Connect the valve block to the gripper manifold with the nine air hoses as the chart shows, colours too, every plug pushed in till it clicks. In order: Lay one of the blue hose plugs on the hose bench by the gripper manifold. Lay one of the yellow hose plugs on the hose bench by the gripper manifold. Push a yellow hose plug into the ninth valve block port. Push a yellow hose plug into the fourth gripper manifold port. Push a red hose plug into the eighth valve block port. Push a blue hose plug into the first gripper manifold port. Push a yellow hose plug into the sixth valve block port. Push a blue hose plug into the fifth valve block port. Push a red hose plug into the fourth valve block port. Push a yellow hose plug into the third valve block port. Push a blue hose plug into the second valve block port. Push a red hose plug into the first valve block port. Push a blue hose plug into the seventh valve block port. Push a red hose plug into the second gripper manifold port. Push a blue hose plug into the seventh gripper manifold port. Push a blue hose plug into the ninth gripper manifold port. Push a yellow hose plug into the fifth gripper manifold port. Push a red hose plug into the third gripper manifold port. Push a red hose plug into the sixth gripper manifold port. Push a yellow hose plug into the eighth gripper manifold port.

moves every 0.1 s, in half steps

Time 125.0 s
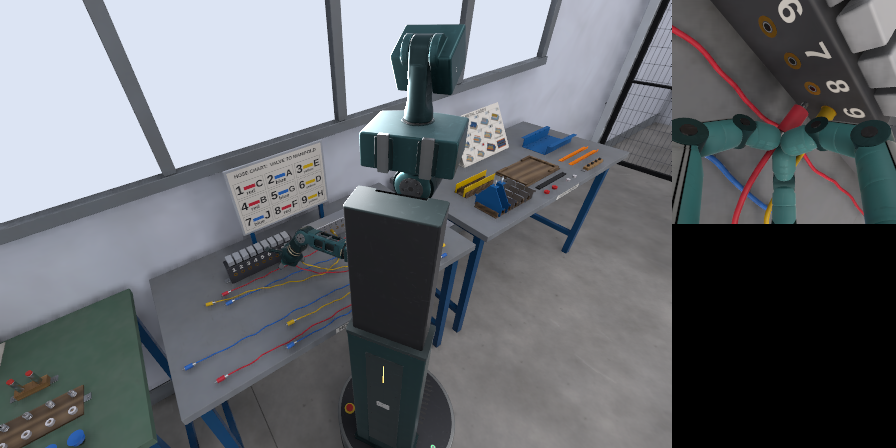C538 R430746511474575560565468569003t500488637i506503634m491505637e514690455

R495506508m507496495
Ri499499500m506496496
Rt500504497i498499499
hold
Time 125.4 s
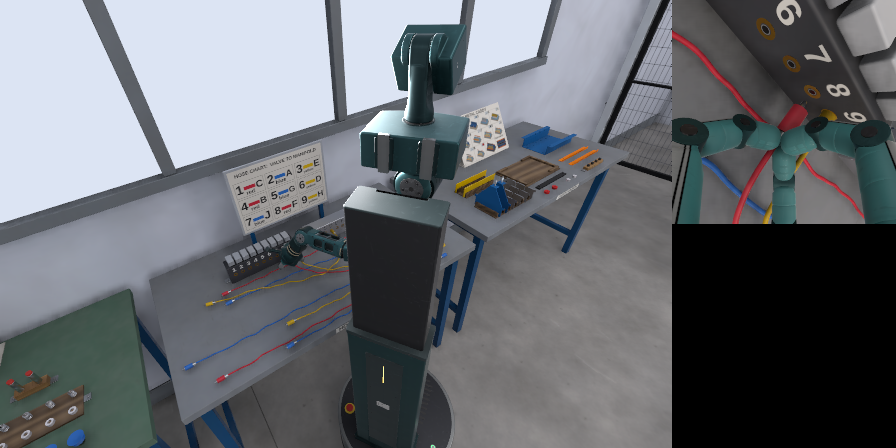C538 R430747511473575560565468569003t500488637i506503634m491505638e513689456

R500500502
R498500504
R496500506498502498500
R495500508496502498500
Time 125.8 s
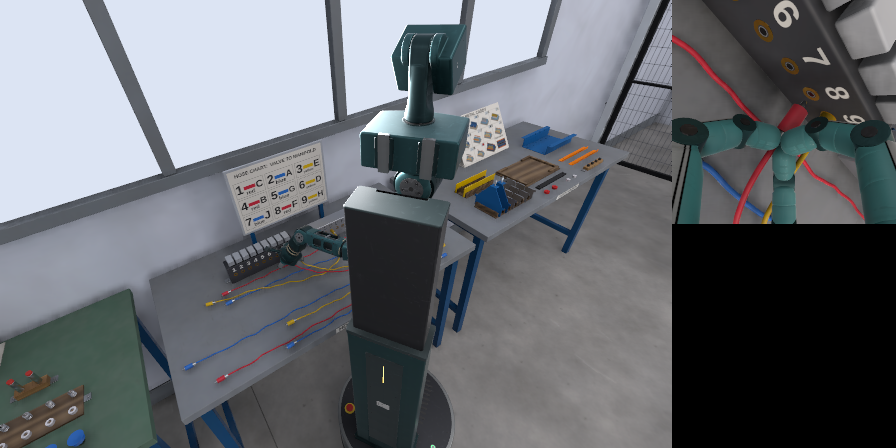C538 R429747512475576560565468569003t500488637i506503634m491505638e512688457

R493498510
R493500510498500498500
R493500512498500500500
R493500512498500500500
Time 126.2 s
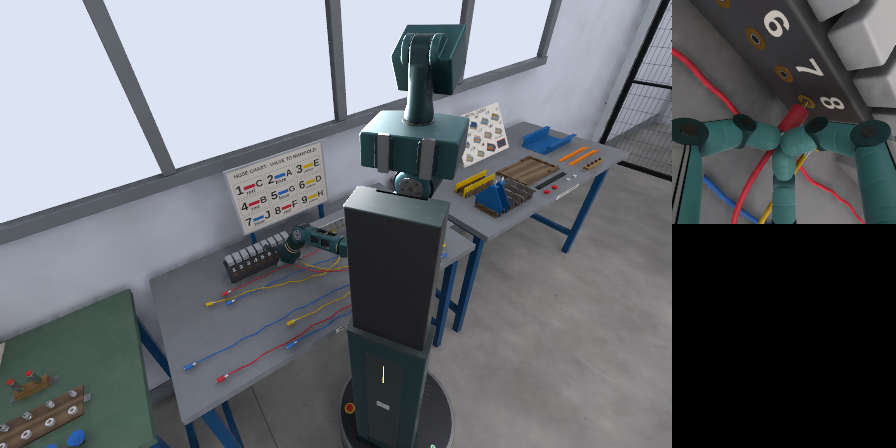C538 R428747514475577558565469569003t500488637i506503634m491505638e510687459

R493498512
Rt500505497i498499499m507496495
Ri497498498m508495494
Rt500506496
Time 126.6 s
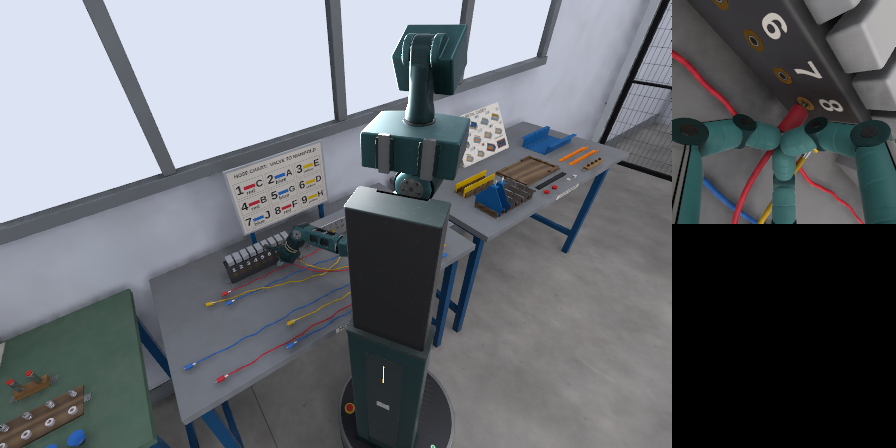C538 R428747514476578558565469569003t500488637i505503634m491505638e509686460

hold
R493498510t500507495i495497497m510494492
R491498513t500512491i489494491m516491486
R489498519t500516487i484491485m521488479
R486496523m522487479
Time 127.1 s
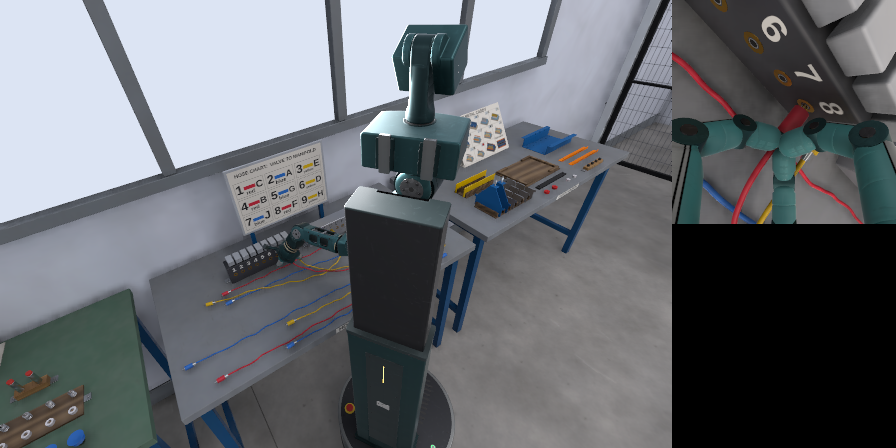C538 R427747515476578558565469570001t500488636i504502633m491505637e508685460

R484494527
R482494531t500516488i486492487
R482492535
hold
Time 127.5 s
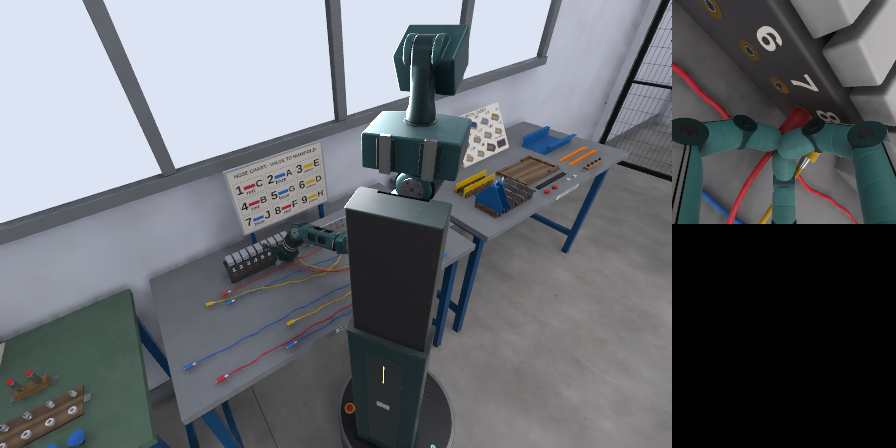C538 R426747516476579557564469570001t500489636i503502632m490506637e506684462

R486494529
hold
hold
R491494517
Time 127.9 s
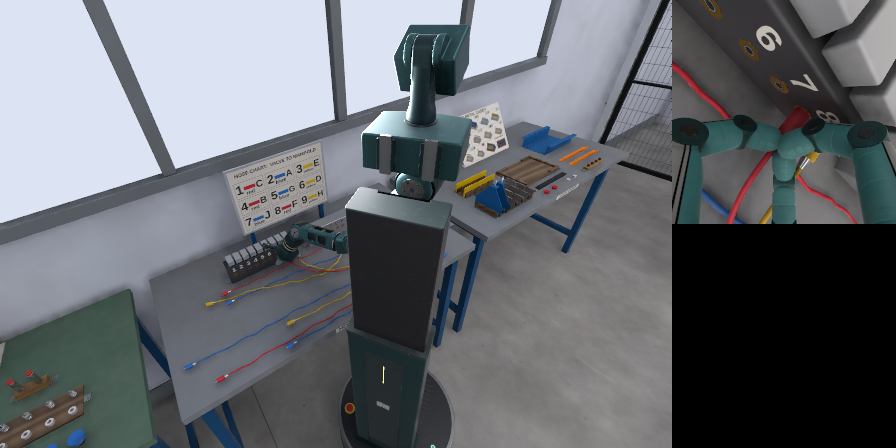C538 R426747516476578557564469570001t500489636i504502632m490506638e506683462

R496496506i486492488m522487479
R498498500t500511492i492495493m516491485
R500498494t500501497i503502500m504498494
R503498490t500493500i512507503m494503498
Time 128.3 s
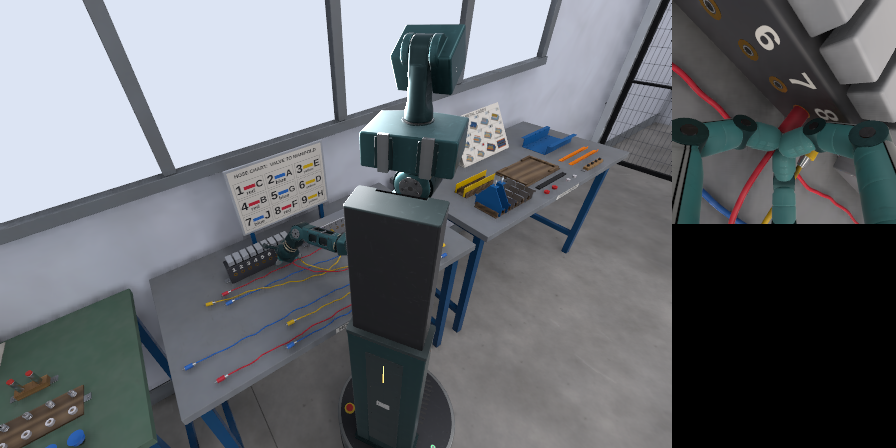C538 R426747516475577558565469569003t500488636i505503633m490506637e508685460

R505496484t500492501i512507504m493504499
R508492478t500492501m492505500
R512484479500502500500t500497500m494504501
R524468476500508500500m498501501
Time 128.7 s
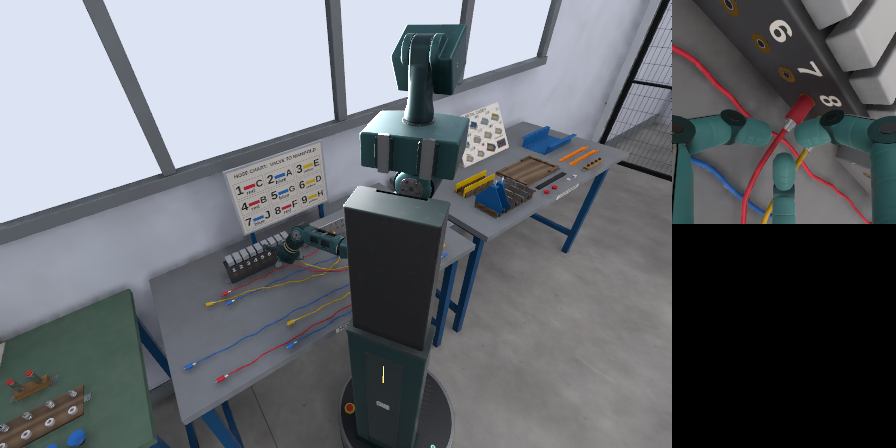C538 R428744511476577559566469568022t500480636i516509636m482510636e510687457

R540458469498516500500t500501500
R556470468498526500500m501499500
R568488471498534498500
R572500473498538498500
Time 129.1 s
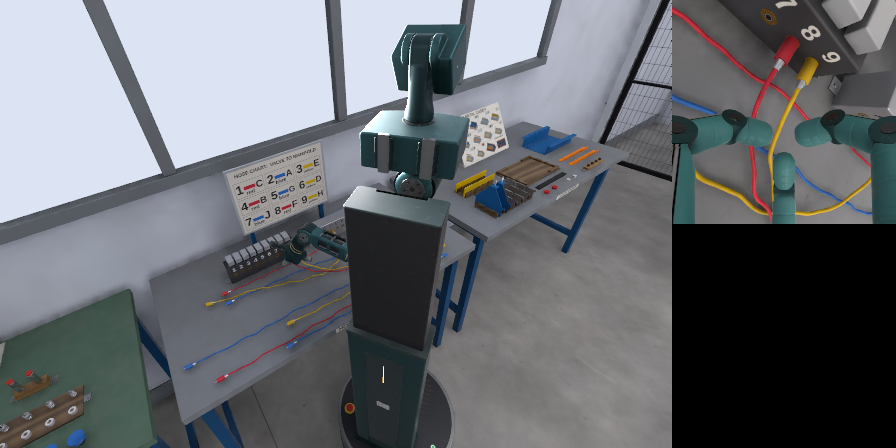C538 R441738504489579561578470554021t500481636i516509636m483510636e520693450

R572504475498538500500
R570506477498538500500
R570506475498538498500
R572506475498538498500
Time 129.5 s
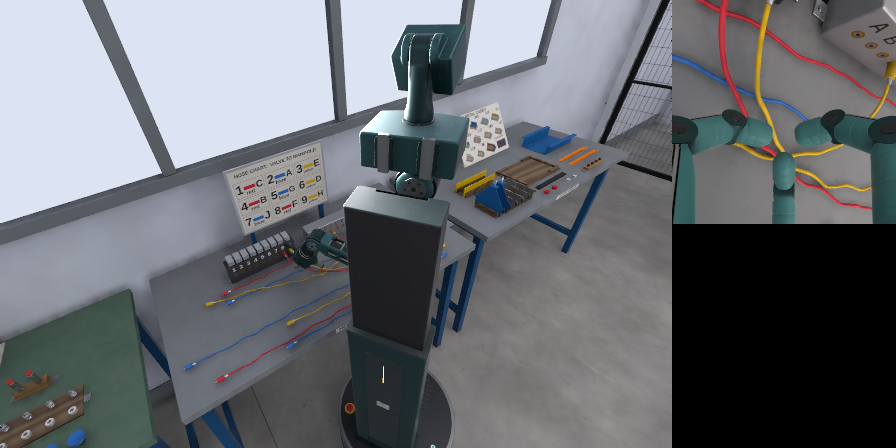C538 R455739500504580560589470533021t500481636i516509636m483510636e529696444

R572506475498538500500
R572506475498538500500
R570506475498538500500
R570504475498538500500
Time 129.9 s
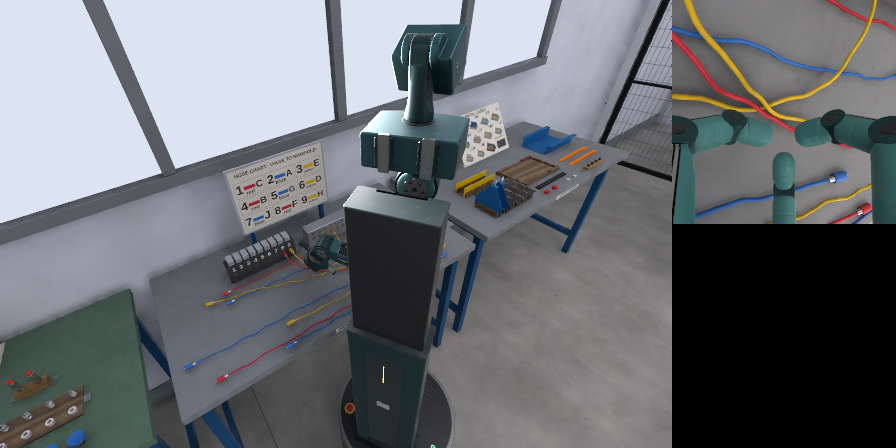C538 R474741493522581554596471504021t500481636i516509636m483510636e538697440

R572504477498538500500
R572506477498538500500
R570506477498538500500
R572508477498538502500
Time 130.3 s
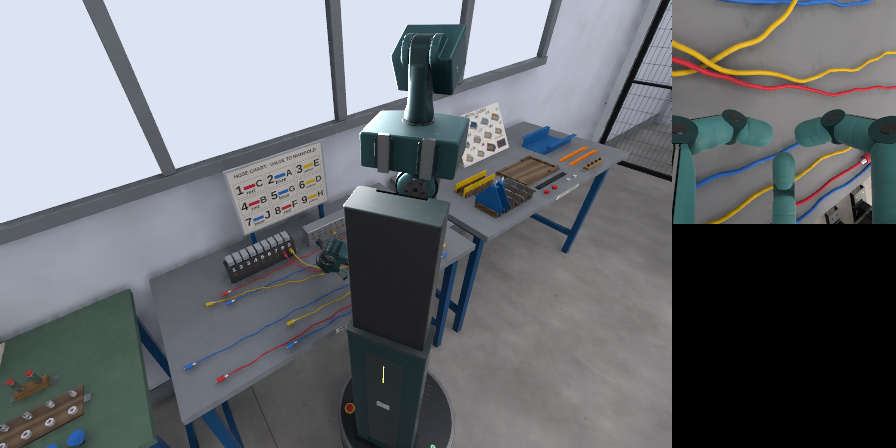C538 R490742488536582545593472477021t500481636i516509636m483510636e546698437

R572512479498536502500
R567522487498530500500
R557532494498524500500
R540534499500514500500
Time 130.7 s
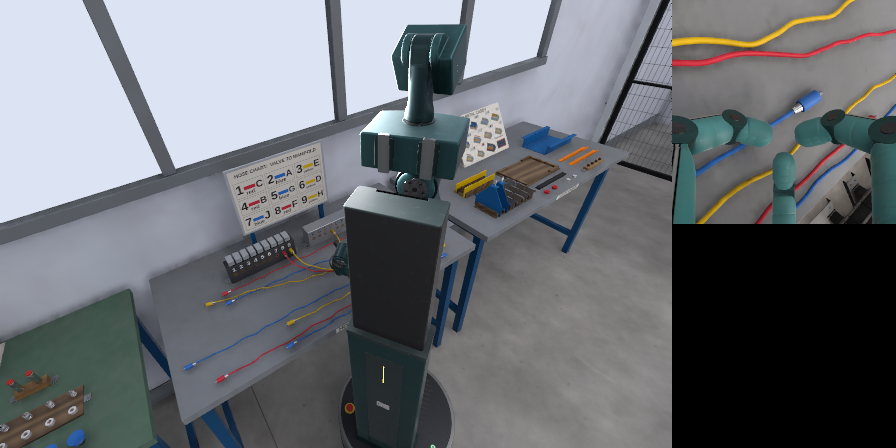C538 R504747485543583535587473458021t500481636i516509636m483510636e555697433

R524528504500506500500
R510516503
R502506502
hold
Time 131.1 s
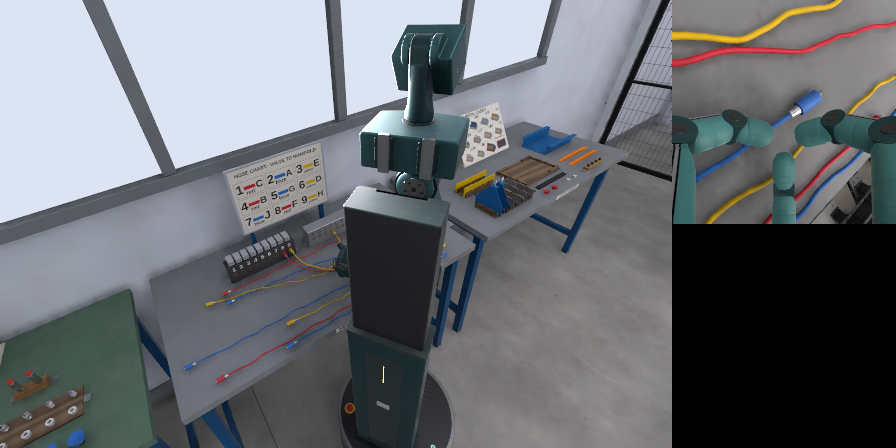C538 R506751485544583534586472457021t500481636i516509636m483510636e557697432

hold
R508502507
R515504513
R519508515500498500500
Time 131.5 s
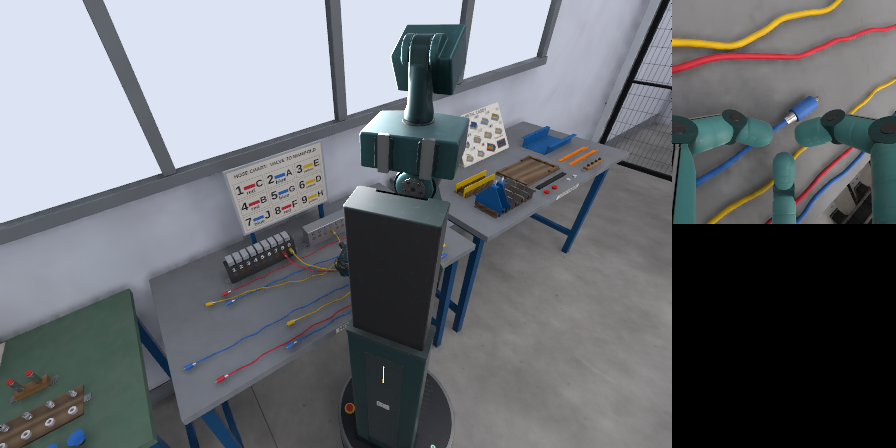C538 R508751487544583534586472457021t500481636i516509636m483510636e557697432

R519510517
R519514515500498498500
R517516513
R513516511502498500500
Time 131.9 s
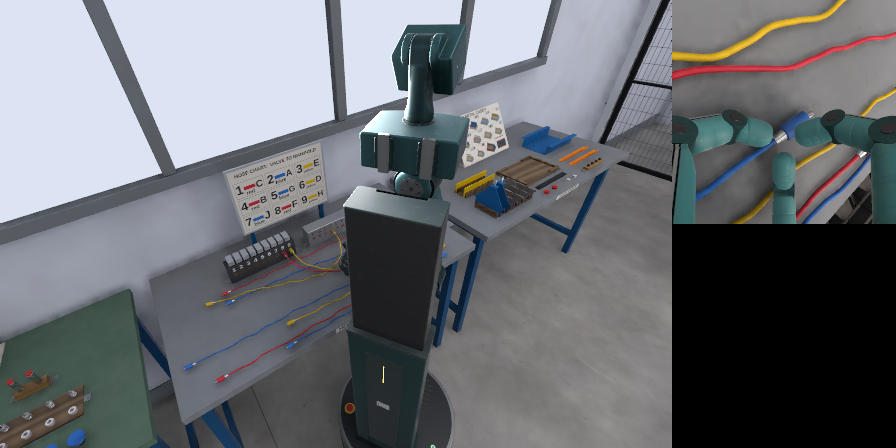C538 R512754491544583535586472458021t500481636i516509636m483510636e558697430

R507514509
R506512504
R504510502
hold
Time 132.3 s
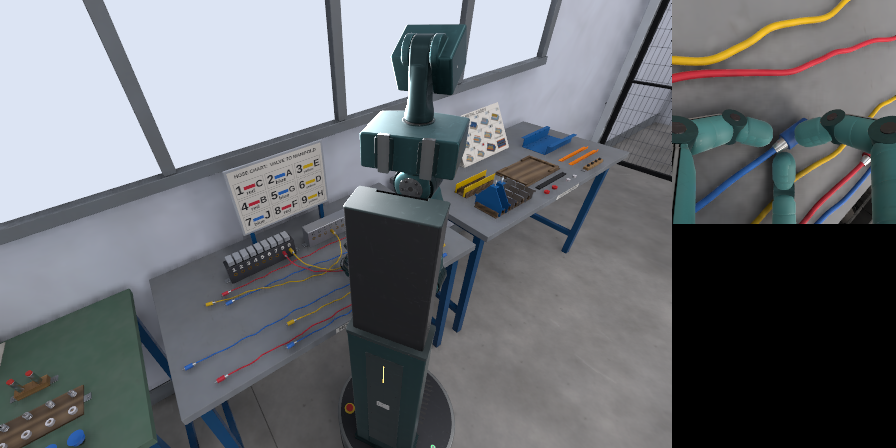C538 R512756491543583536587472459021t500481636i516509636m484509636e559697429

hold
R502506502500500500500t500505500i496497500m503498501
hold
Rt500505500i496497500m504498501
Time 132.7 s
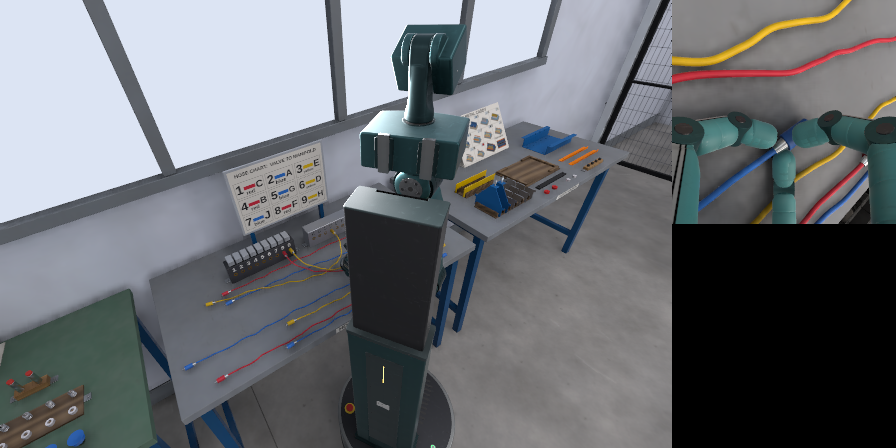C538 R512756491544583535587472459015t500485636i514508637m486508637e558697429

Rt500504500i500500499m500500501
Rt500504500i500500499m500500499
Rt500504500m500500499
Rt500504500
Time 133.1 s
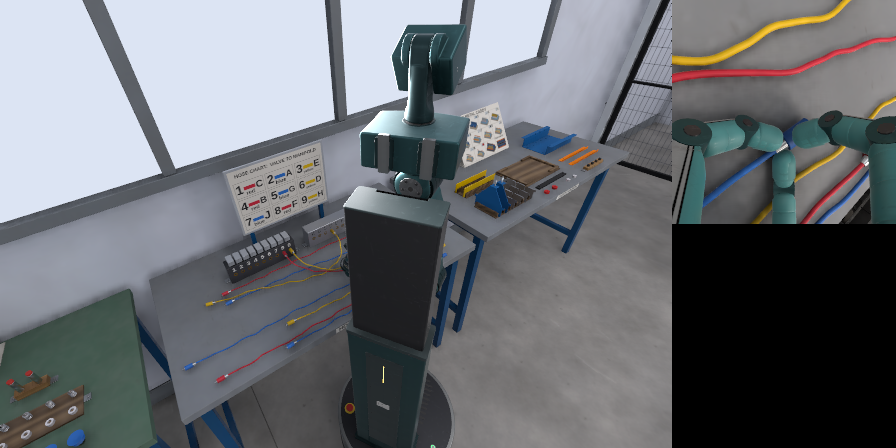C538 R513756491544583535587472459012t500490636i514508636m486508636e558697429

Rt500504500i500500501
Rt500505500
Rt500501498i498499499m502499499
Rt500503497i494497497m505497498
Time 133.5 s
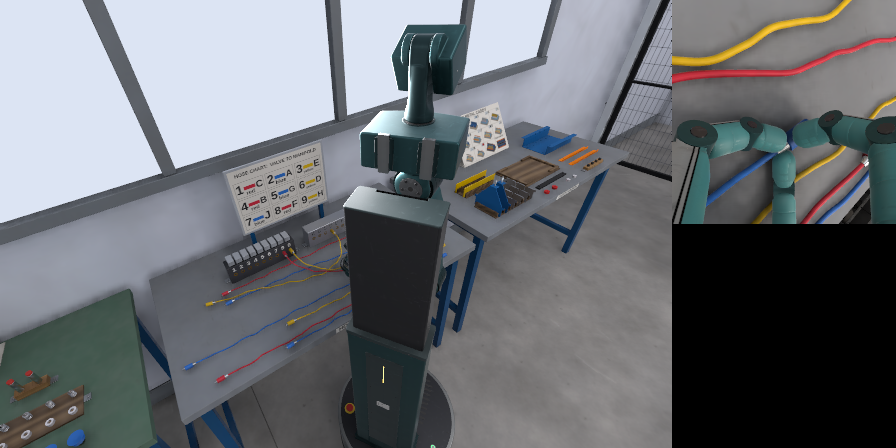C538 R512756491543583535587472459010t500492637i514508636m486508635e558697429

Rt500504496i493496496m506496497
Rm507496497
hold
R502506502
hold
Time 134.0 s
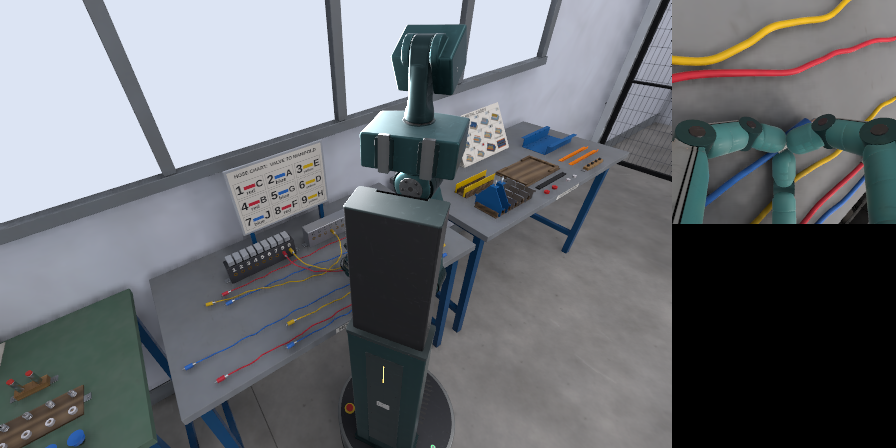C538 R512756491544583535587472459006t500492637i509505633m486508636e558697429

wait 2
R502504502
R502498502
R502486500
R500474500i499500501m506497497
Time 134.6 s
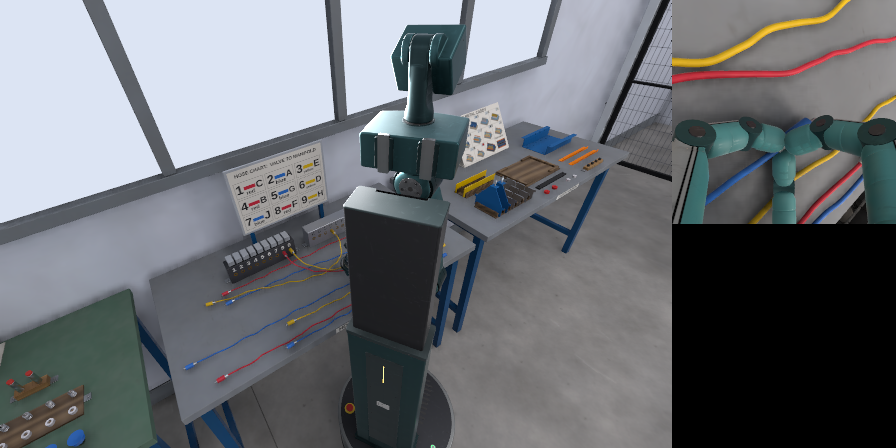C538 R513755492544583535587472459005t500492637i508505633m487508636e559697429

R500466500t500504497i500500501m505497497
R500466500
R500476500
R500488500
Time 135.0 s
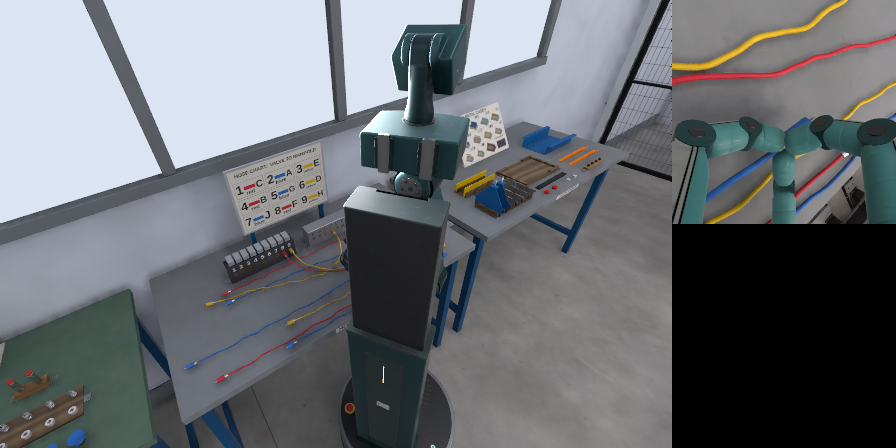C538 R513749491543583535587472459005t500492637i508505633m487508636e559696429

hold
hold
hold
R494498504500492500500
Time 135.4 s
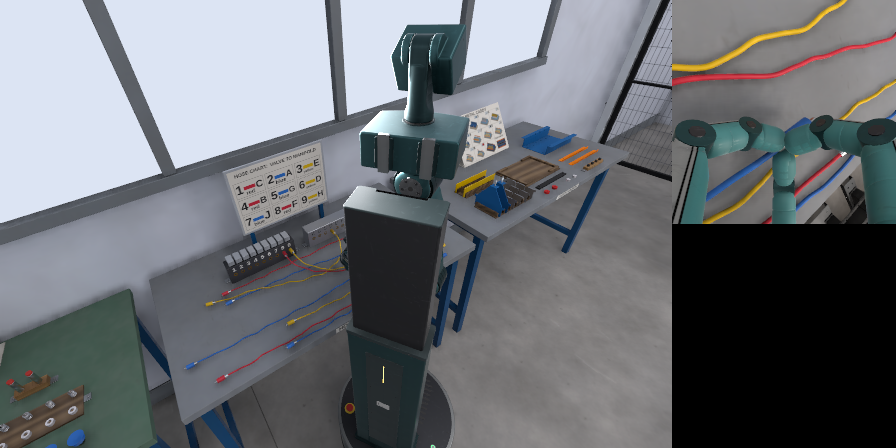C538 R512748492543583536587472459005t500492637i508505633m487508636e559696429

R487494509500486500500
R479488513502480498500
R473486516502472498500
R469484520500466500500
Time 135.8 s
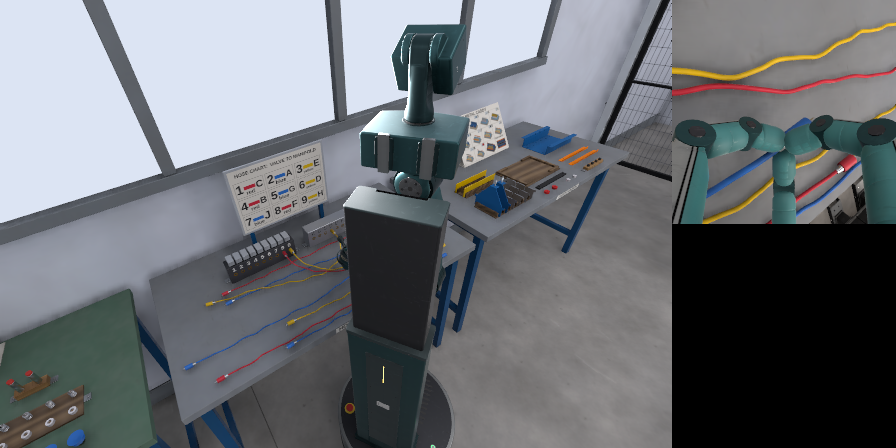C538 R507746495537582544593471476005t500492637i509505633m487508636e558697429

R466482524500464500500
R464482524502464498500
R464484522502462498500t500505496i499499500
R466486524502462500500t500505497i500500501
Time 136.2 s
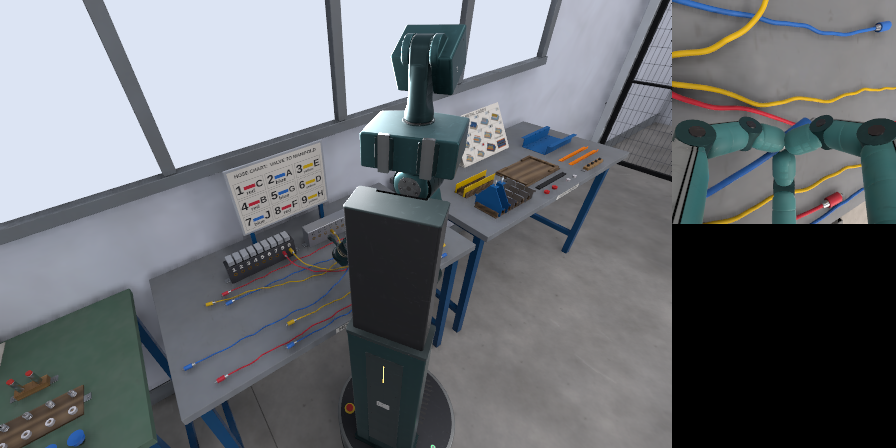C538 R499742500524581553595470502005t500492637i508505633m487508636e555697430

R466486524502462500500i499499500
R466486524502462500500i500500501
R464486524502462500500
R464490524502462500500t500505496i499499500m506496497
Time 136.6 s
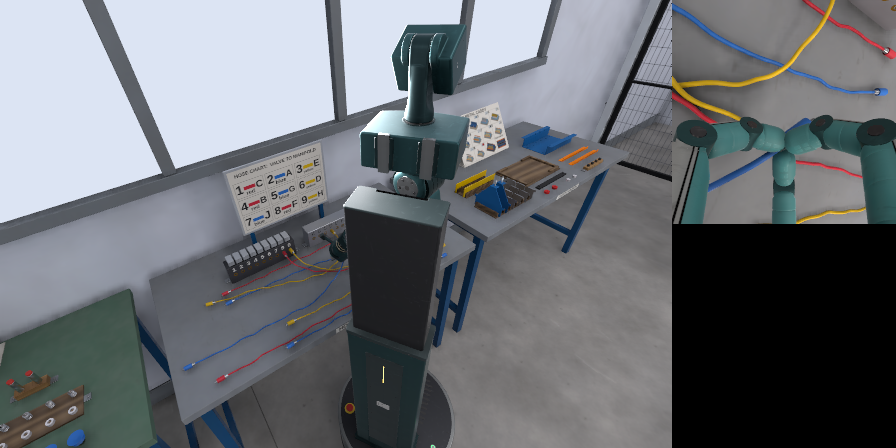C538 R492739505510580559592470525005t500493637i508505634m487508636e551698432

R466492524502464500500t500506496i498499499m507496496
R466494526502464500500t500505496i499500500m505497497
R466496526502462500500m505497497
R466496526502462500500
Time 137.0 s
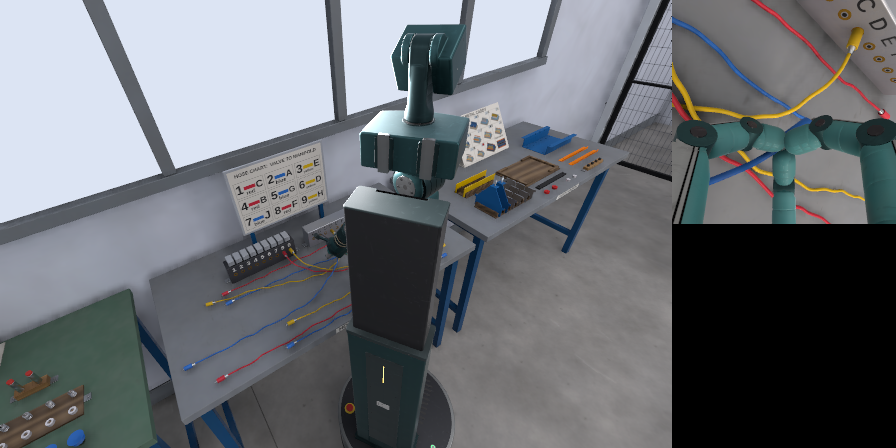C538 R483738511491579560580469552004t500493638i508505633m487507637e547698436

R466498524502462500500
R464500524502462500500
R466502526502462500500
R464504528502464500500
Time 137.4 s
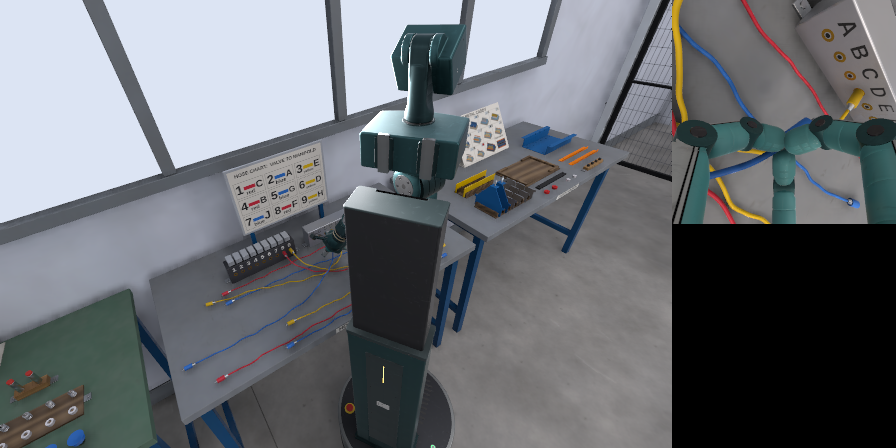C538 R475738517474578557562468572004t500493638i508505633m487507637e541697443

R462508531502464500500
R457516541502464500500
R454524549502468502500
R461528547500478502500
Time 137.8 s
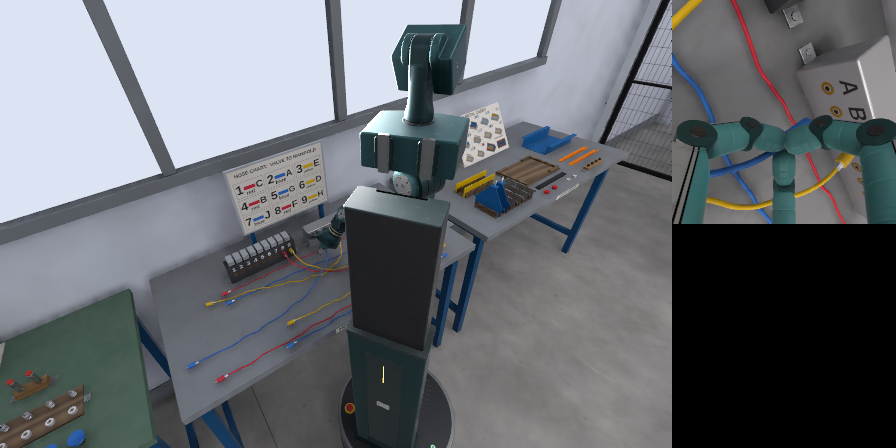C538 R465742526460577550542468585004t500493638i508505633m487507637e533695455

R469526540500486500500t500506496i498499500m506496496
R478520531m507496496
R487514519t500506495i498499499
R495508508t500506496i498499499
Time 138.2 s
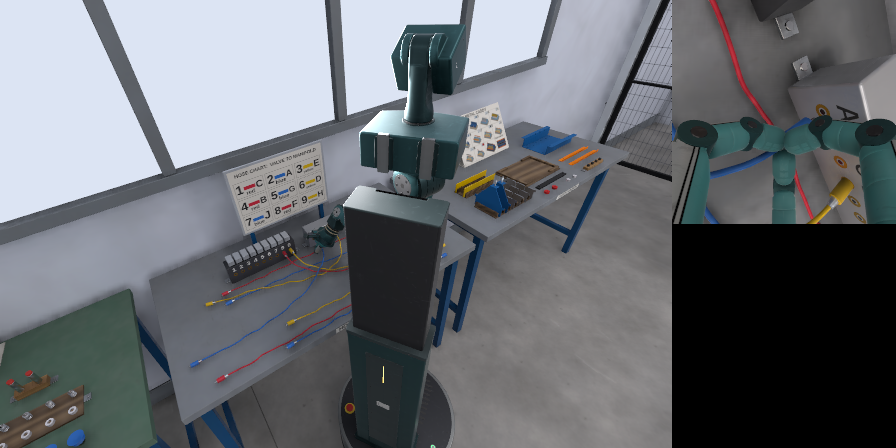C538 R461746531458577548539468586004t500493638i508505634m487507637e528692464

R500502502t500505496i499500500m506497496
hold
hold
R498500502498498500500
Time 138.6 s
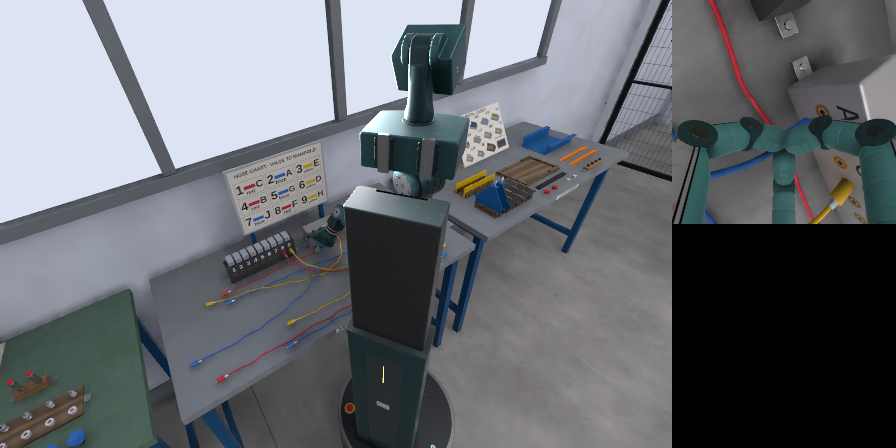C538 R461747532458577548539468586004t500493638i508505634m487507637e528691464

R496500506498496498500
R493500510498498498500
R493498510
R495500510498498500500
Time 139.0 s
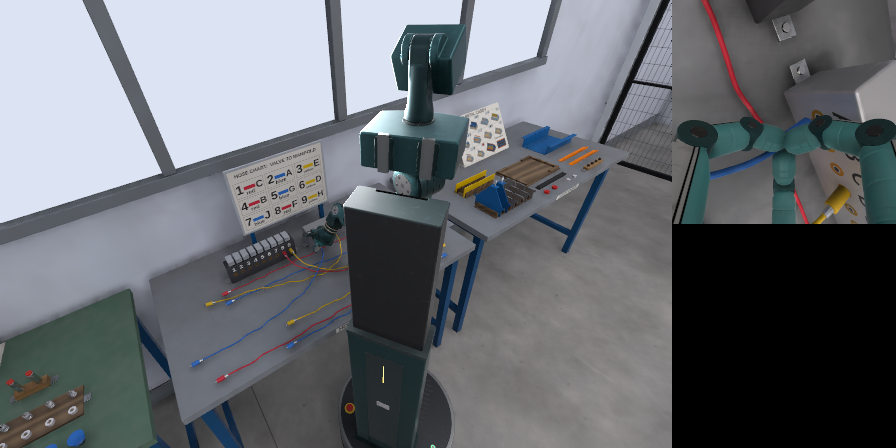C538 R459747533458578546537468587004t500493638i508505634m487507637e526690467

R495500510
R495500510
R493498510
R493498510t500506496i499499500
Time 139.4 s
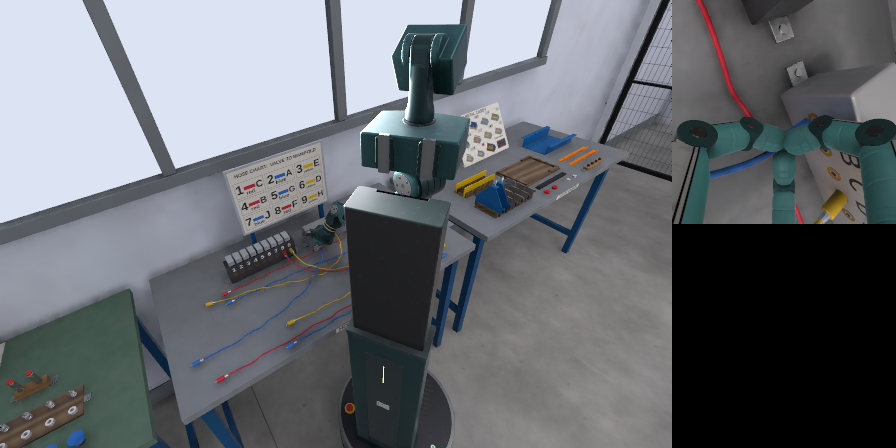C538 R459747534458579545536469588004t500493638i508505634m487507637e525689469

Rt500506495i498499499m507496495
Rt500507495m508496495
hold
Rt500508494i496497498m510494494
R493498510t500513490i490494493m516491488
R491498513t500517485i485491486m521488481
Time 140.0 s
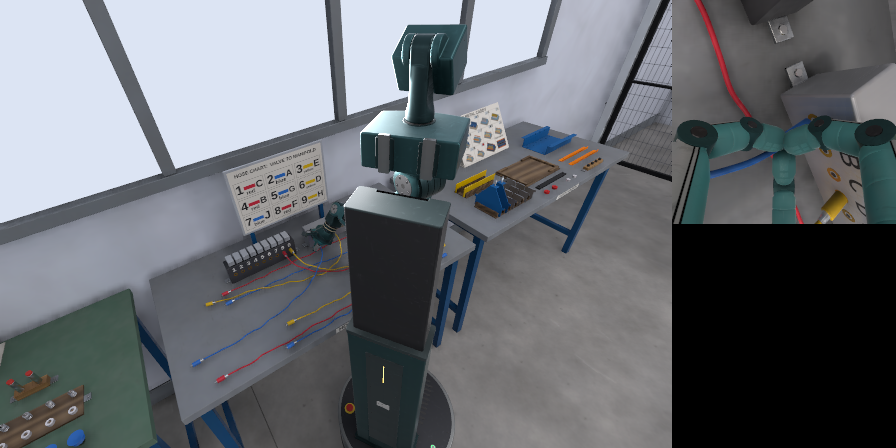C538 R459747535458579545536469588003t500493638i507504633m487507637e525689469

R489496517t500518485
R489496517i485491487
R489496517502500500500
hold
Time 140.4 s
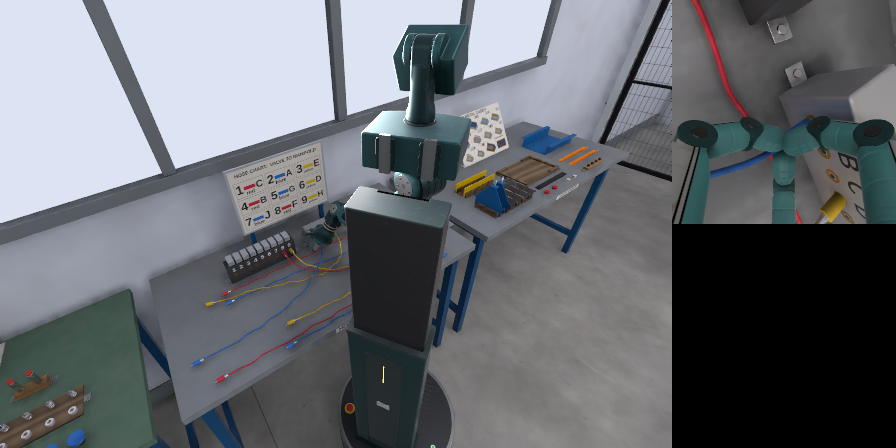C538 R458747535458579545536469588003t500493638i507504633m488507636e524688470

hold
R486496521
R484496525
R482496529
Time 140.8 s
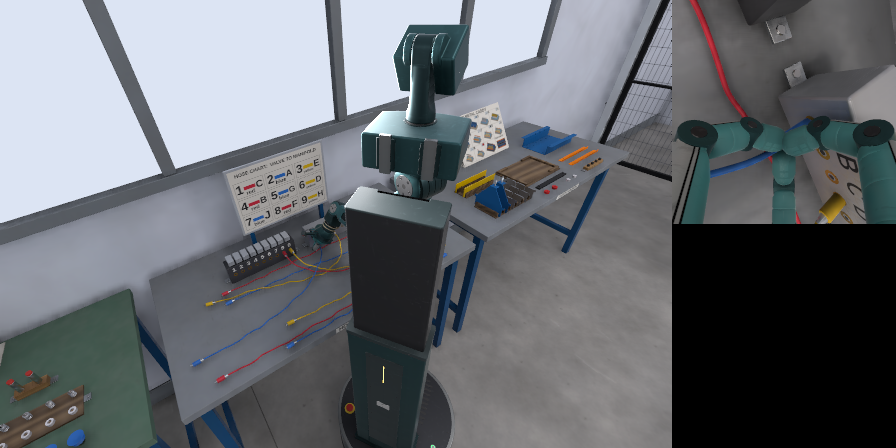C538 R458747536458579545536469588003t500493638i507504633m488507636e524687471

R482498527
hold
hold
R491496515
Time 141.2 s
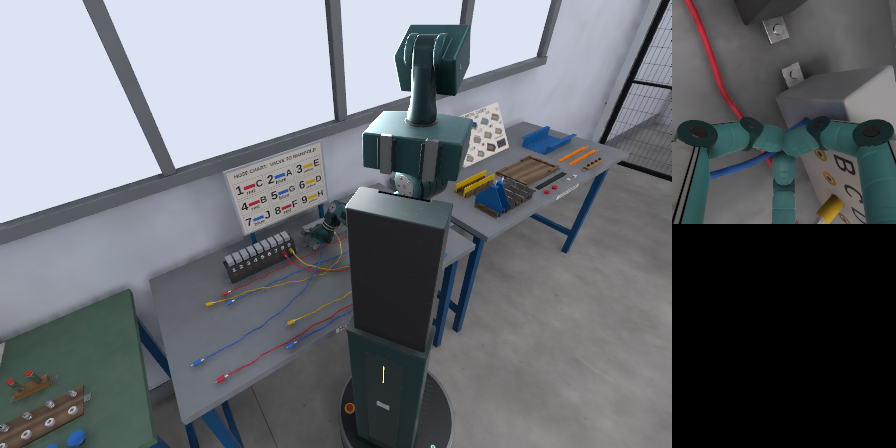C538 R458747536459580544536470588003t500493638i507504633m488507636e523687472

R499496508m521488482
R504496502t500511489i491495492m516491487
R506496496t500499495i501501499m505497495
R511496493t500489499i509505503m497502499
